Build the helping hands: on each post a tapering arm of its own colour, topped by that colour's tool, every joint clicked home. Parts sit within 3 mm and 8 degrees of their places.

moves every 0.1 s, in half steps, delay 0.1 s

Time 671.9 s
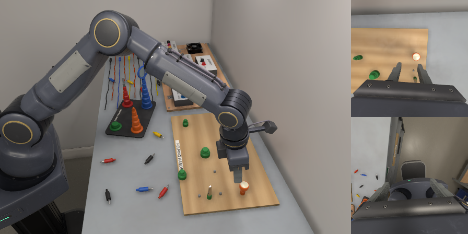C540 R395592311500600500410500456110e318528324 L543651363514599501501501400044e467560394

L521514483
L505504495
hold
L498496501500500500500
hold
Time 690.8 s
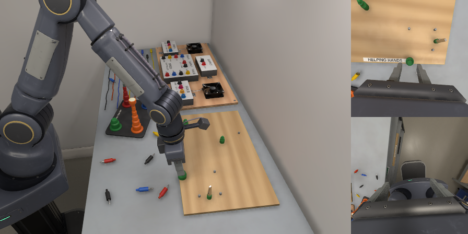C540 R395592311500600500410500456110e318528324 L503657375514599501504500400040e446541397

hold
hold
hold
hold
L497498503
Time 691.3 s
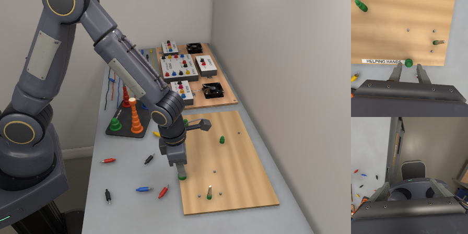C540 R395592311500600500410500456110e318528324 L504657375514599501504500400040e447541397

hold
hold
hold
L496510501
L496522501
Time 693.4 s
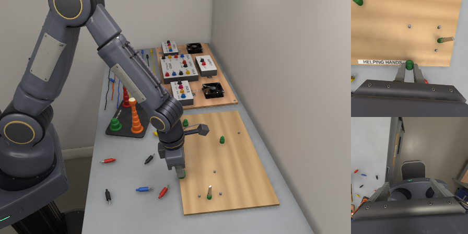C540 R395592311500600500410500456110e318528324 L502661377514599501503500400020e449543397

L421464541
L403472551
L402478550
L402482556
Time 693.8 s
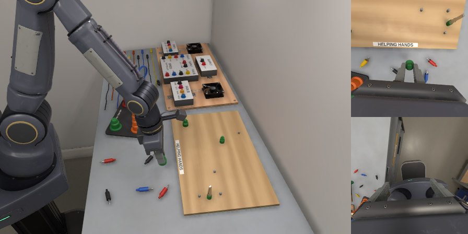C540 R395592311500600500410500456110e318528324 L486655385514599501503500400020e434534397

L405484561
L411486567
L414484572
L423484579
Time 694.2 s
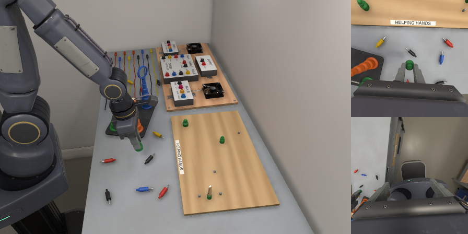C540 R395592311500600500410500456110e318528324 L467652398514599501504500400020e417529392

L430484585
L434486592e475496487
L437486595e492500492
L441488596
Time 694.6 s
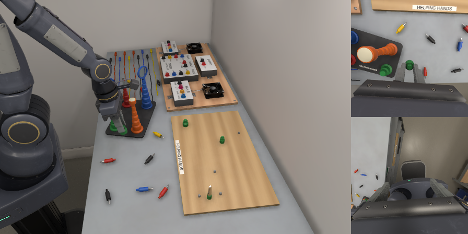C540 R395592311500600500410500456110e318528324 L453649415515599500504500400020e407527389

L446492593
L454502579
L468510558
L481508530
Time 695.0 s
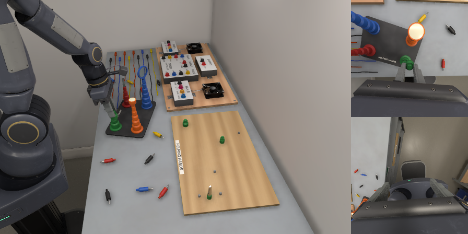C540 R395591311500600500410500456110e318528324 L443648432514599500504500400020e410527390

L492502512
hold
hold
hold
hold
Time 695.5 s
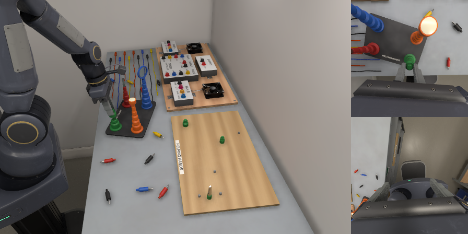C540 R395592311500600500410500456110e318528324 L441649435514599501503500400020e414528391

L499500498
L501502496
hold
hold
hold
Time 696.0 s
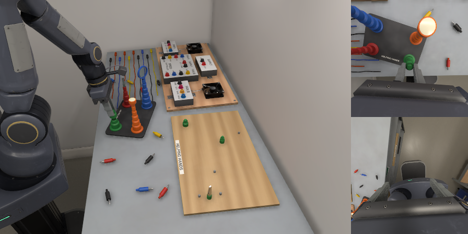C540 R395592311500600500410500456110e318528324 L442649434514599501503500400020e414528392

L498508499
L500518500
L499520502
L498514501
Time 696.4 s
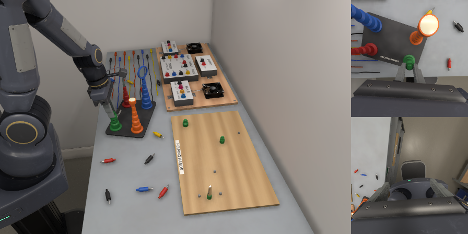C540 R395592311500600500410500456110e318528324 L442652434514599501503500400020e417528393

L498510501
L498512499
L498514499
L498516499
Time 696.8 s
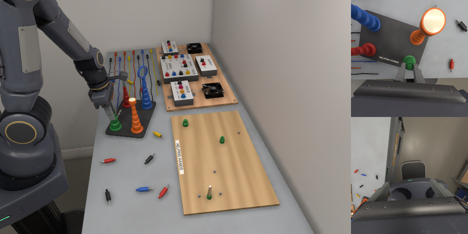C540 R395592311500600500410500456110e318528324 L442654434514599501503500400020e421530394

L498518499
L498520499499500502500
L500522500
hold
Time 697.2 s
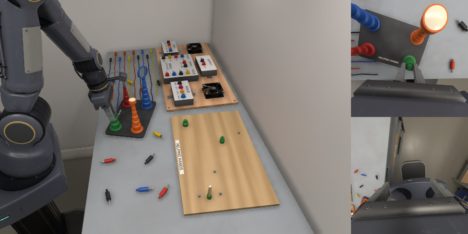C540 R395592311500600500410500456110e318528324 L442655434515599501503500400021e424530395

L500516500
L500510500
L500502500
L500494500
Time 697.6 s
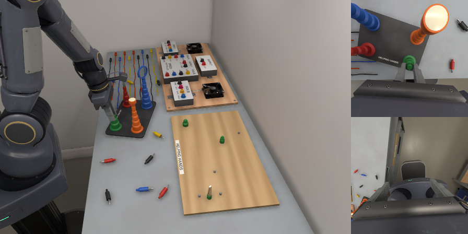C540 R395592311500600500410500456110e318528324 L442655434514599500503500400020e424531394

hold
hold
hold
hold
L498494499501500498514
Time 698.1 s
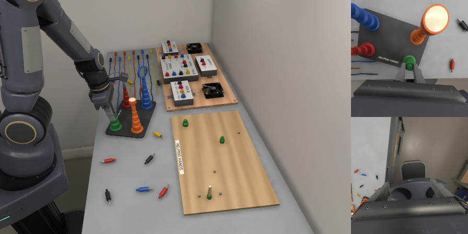C540 R395591311500600500410500456110e318528324 L442655434513599501504500400020e423530394

hold
hold
hold
hold
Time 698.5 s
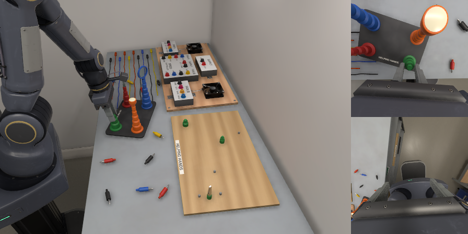C540 R395591311500600500410500456110e318528324 L442655434514599501504500400034e423530394

L498498499
L500482500
L502450501498496499500
L505416503498492499500
